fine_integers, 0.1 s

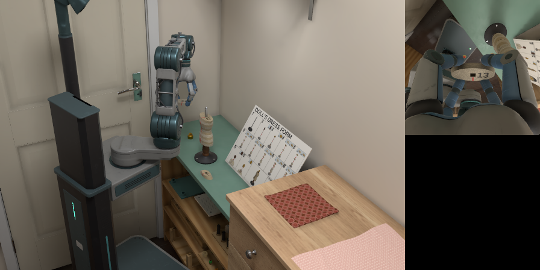R 412 35 279, -19 -13 -97, -16 -97 16, 56, tips 0 -36 157, 36 0 157, 0 39 157, -38 0 157. Base. Camera -999 -1467 1300, 62 60 -50, 70 -71 0
41213,3487,27896,29701,-2608,-2651,5612,0,-3646,15699,3649,0,15707,0,3866,15719,-3787,0,15706,0,0,0

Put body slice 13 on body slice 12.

41594,2940,28799,29560,-4227,-2823,4147,0,-3327,15624,3079,0,15536,0,3067,15478,-3049,0,15517,-4,1,-2
